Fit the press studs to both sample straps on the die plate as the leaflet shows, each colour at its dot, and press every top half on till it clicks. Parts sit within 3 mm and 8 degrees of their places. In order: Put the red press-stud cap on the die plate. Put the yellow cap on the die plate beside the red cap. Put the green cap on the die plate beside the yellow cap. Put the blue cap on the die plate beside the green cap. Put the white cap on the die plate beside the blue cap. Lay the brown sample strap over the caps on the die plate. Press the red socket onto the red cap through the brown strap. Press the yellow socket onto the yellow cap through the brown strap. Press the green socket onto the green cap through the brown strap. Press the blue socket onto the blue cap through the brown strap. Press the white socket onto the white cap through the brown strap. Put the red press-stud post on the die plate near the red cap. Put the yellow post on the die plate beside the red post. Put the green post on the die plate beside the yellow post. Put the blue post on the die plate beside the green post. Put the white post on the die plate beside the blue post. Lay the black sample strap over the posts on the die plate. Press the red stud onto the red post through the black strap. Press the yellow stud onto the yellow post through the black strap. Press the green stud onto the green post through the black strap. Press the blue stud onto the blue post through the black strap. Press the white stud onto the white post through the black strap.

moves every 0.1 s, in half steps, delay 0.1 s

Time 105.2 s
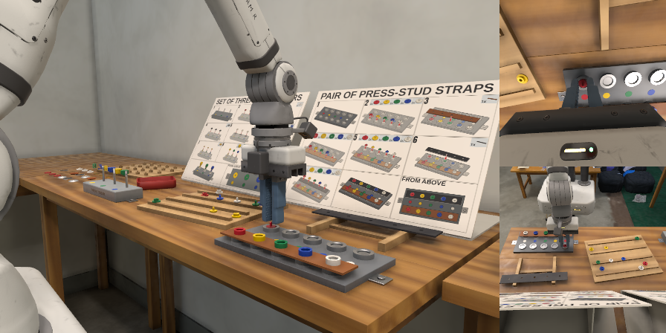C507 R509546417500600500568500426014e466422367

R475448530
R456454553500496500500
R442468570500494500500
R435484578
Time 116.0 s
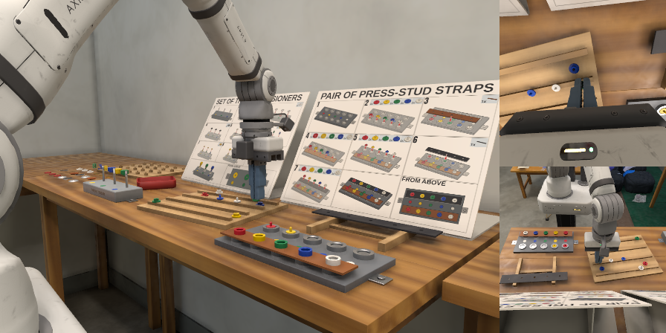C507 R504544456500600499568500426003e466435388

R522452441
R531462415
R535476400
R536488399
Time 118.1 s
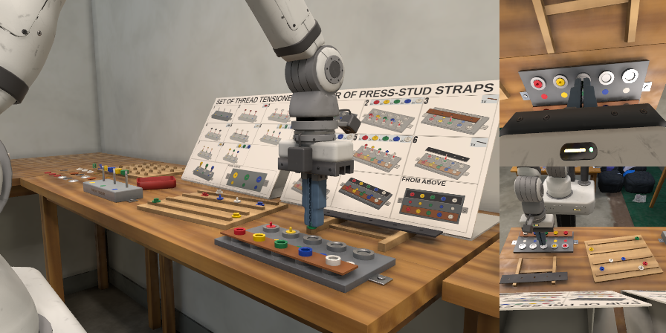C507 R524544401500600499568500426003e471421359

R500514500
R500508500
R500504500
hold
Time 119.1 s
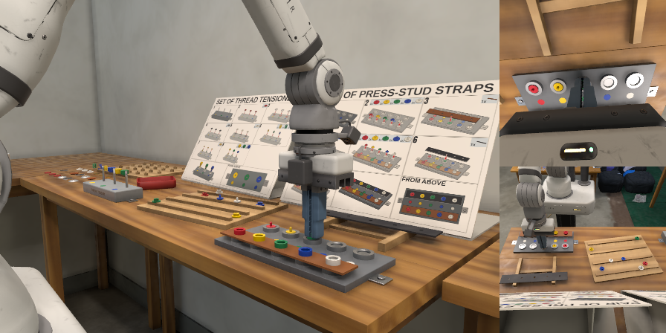C507 R524548401500600500568500426004e473423360

hold
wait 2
R500494500
R500484500
R496468508
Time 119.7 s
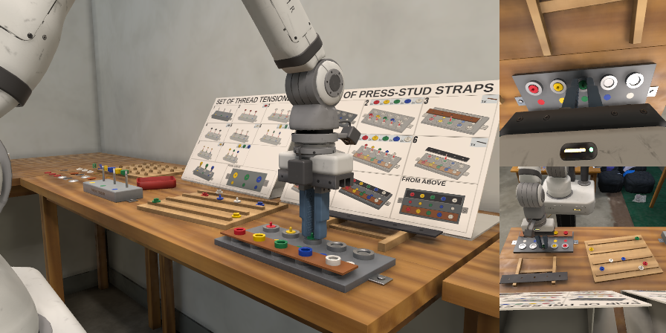C507 R524548401500600500568500426014e473423360

R488456521
R475452544
R461458569
R450470586
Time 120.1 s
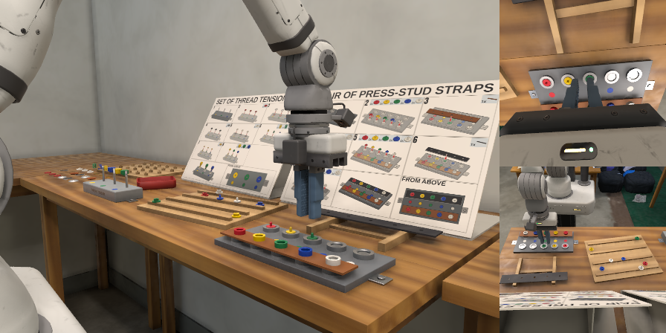C507 R522540405500600500568500426014e468420359

R446480594
R446486594
R447490596
R447496596
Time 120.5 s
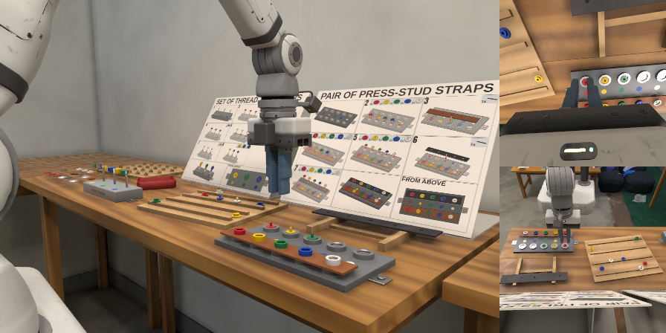C507 R511535425500600499568499426014e463421366

R447500596
R446502594
R446504594
R446506594
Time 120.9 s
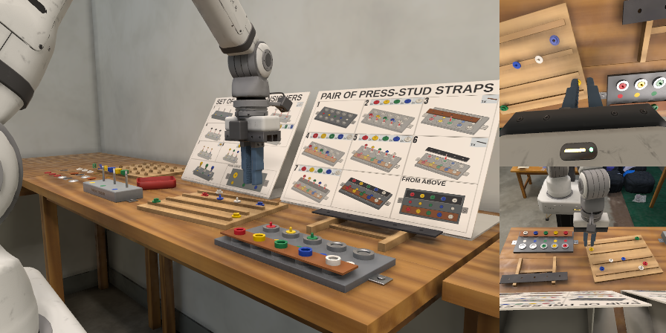C507 R500534445500600499568499426014e461425377

R447510596
R452512588
R458514576
R469514556
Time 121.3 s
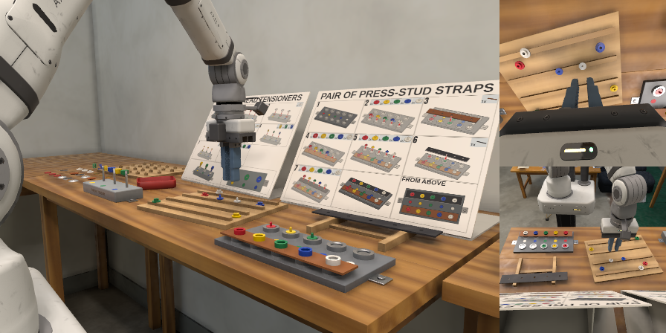C507 R488537464500600499568499426014e458433389

R479514537
R488510521
hold
hold
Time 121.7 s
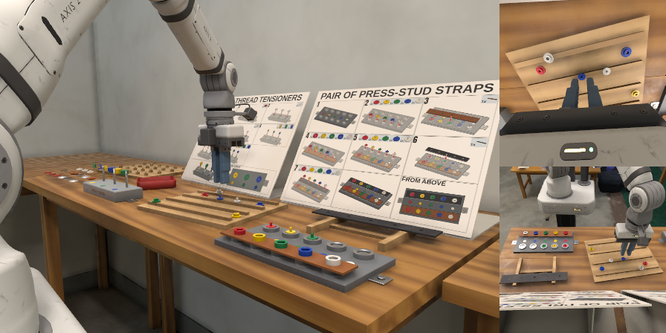C507 R483539473500600499568499426014e457437395

hold
R500500500
R500502500
R500514500
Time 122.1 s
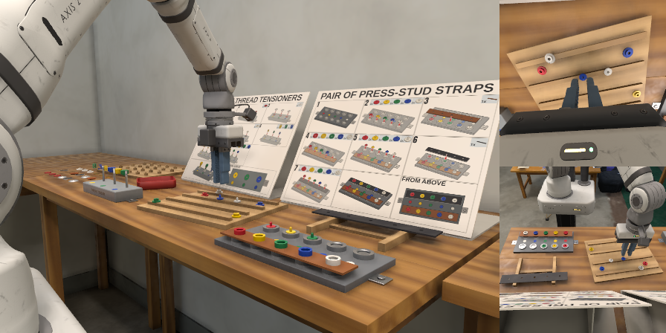C507 R483540473500600499568500426014e457438395

R500526500
R500530500
R502526499
R500520497
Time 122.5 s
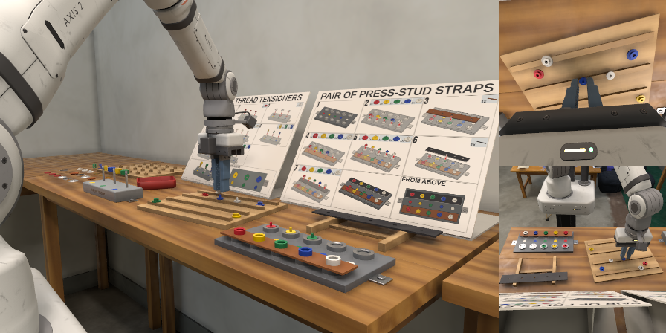C507 R483545473500600499568500426014e457439397

R500516500
R500510500
R500504500
hold
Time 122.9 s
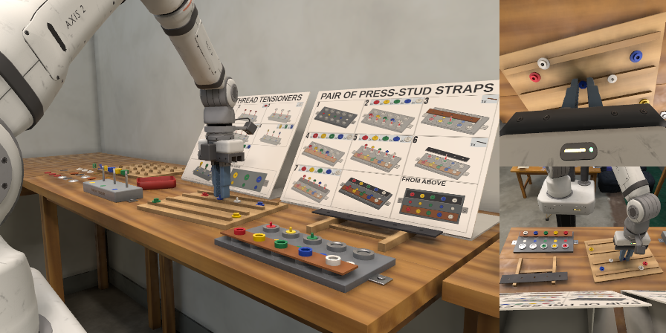C507 R483548473500600499568500426014e458440398

R500500500500500500486
hold
hold
hold
hold
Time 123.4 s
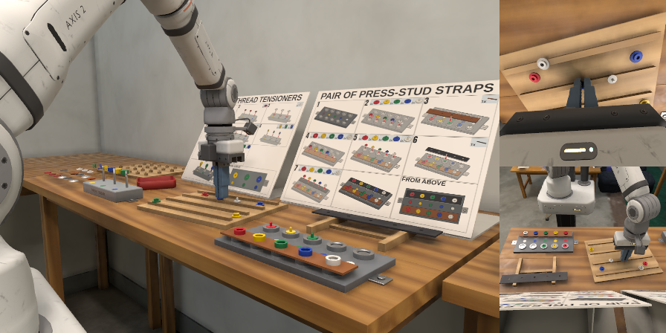C507 R483548473500600499568500426004e458441398

hold
R500488500
R500476497
R509462484
R519454467
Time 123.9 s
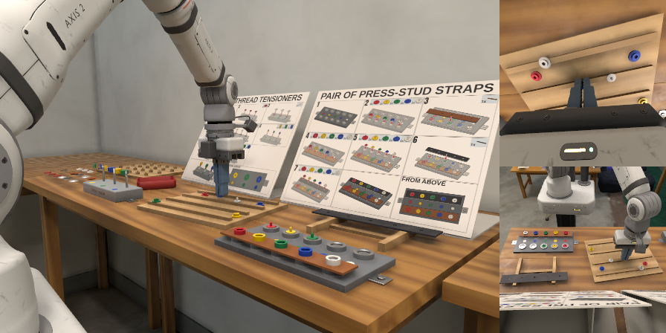C507 R483545473500600499568500426003e457440397

R535456441
R545466422
R552476410
R555484408
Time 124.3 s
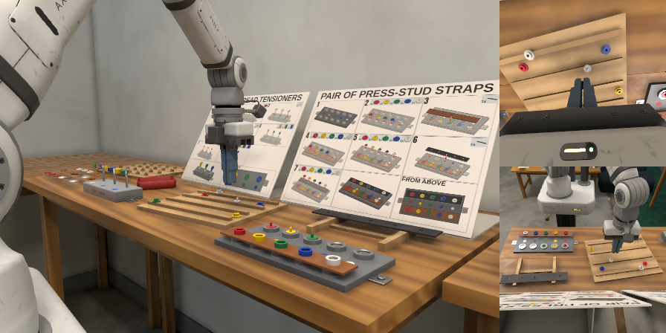C507 R490537462500600500568500427003e459432387

R555490408
R555494408
R555496408
R554498406
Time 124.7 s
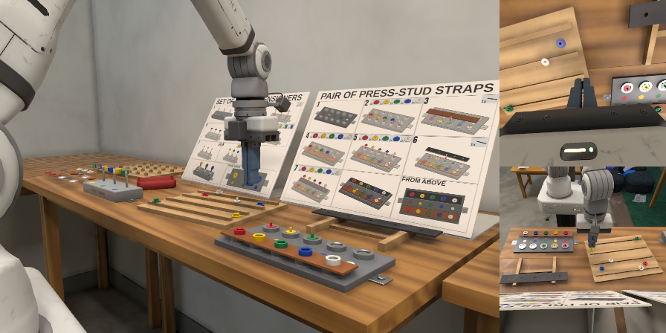C507 R502534443500600500568500426003e462425375

R555502408
R555504408
R555506408
R555506408
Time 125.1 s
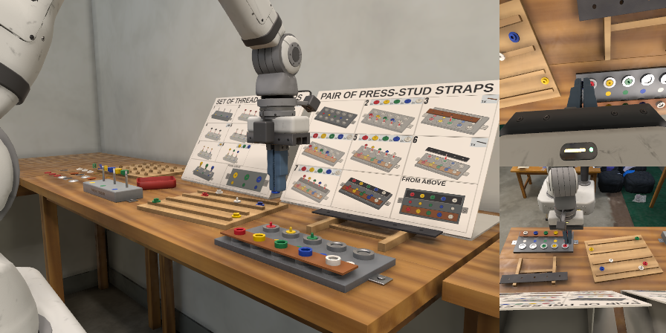C507 R514535423499600500568500426003e465421365

R555510408
R553512409
R547514421
R539514434
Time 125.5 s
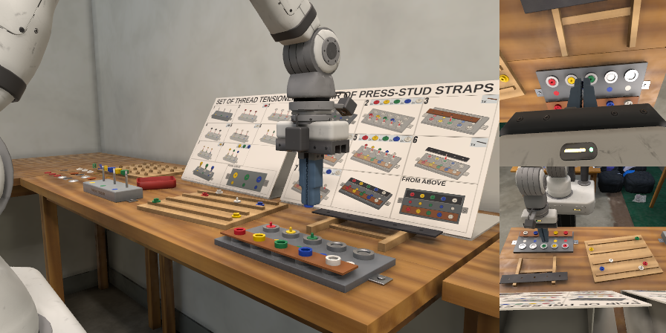C507 R525537404499600500568500426003e469420357

R527514454
R517514471
R508508487
hold
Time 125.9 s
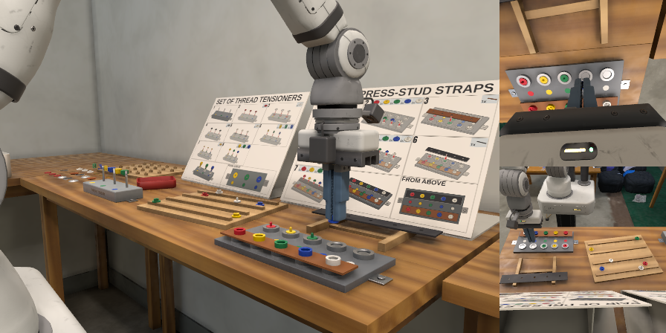C507 R531540393500600500568500426003e472420354

hold
hold
R500514500
R502526499
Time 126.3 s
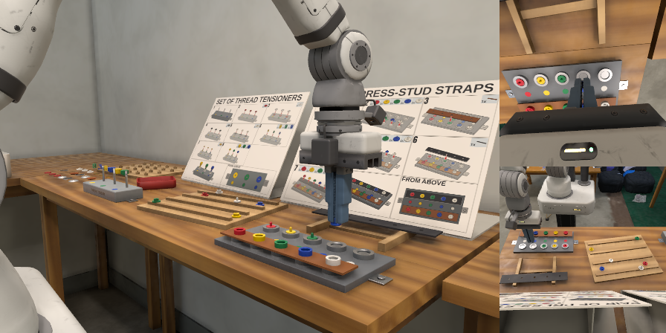C507 R532540393500600500568500426003e473420354

R502532499
R500528500
R500522500
R500516500
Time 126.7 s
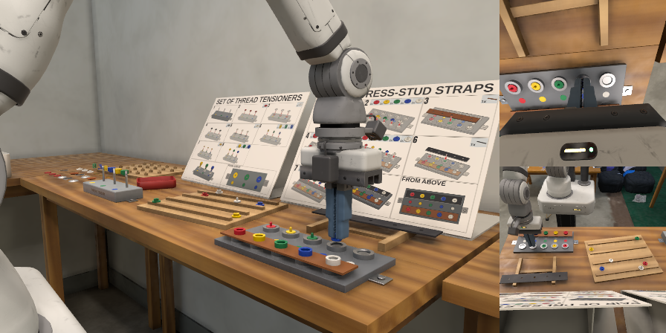C507 R532547393500600499568500426003e476422356

R500508500
hold
R500500500
hold
R500500500
hold
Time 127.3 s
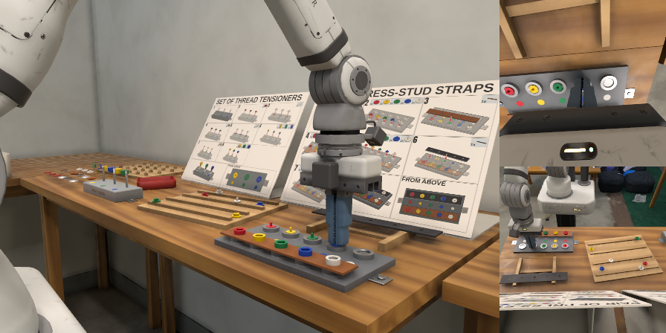C507 R532548393500600500568500426003e477423357

R500500500500500500511
hold
hold
hold
R500498500
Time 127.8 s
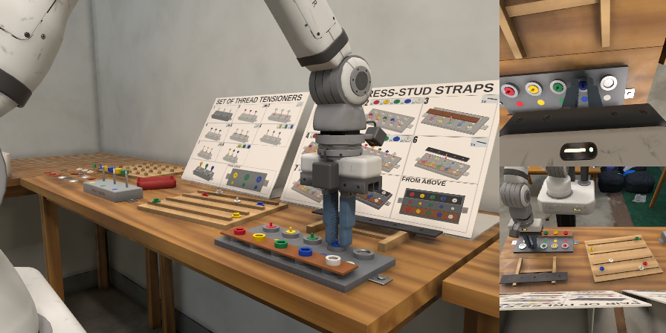C507 R532548393500600500568500426014e477423357

R500488500
R498476501
R490462514
R483454531
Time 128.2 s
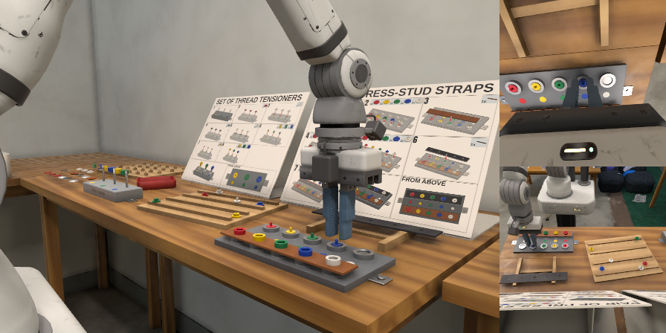C507 R532545393500600500568500426014e476422356

R470454558
R457462579
R451474590
R451482593
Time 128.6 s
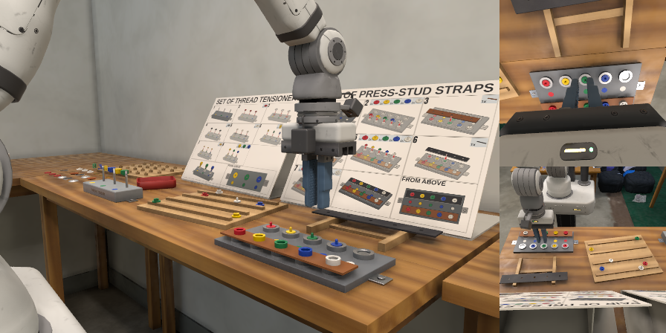C507 R525536406500600499568499426014e469420358

R450490596
R450494596
R450498596
R449500594
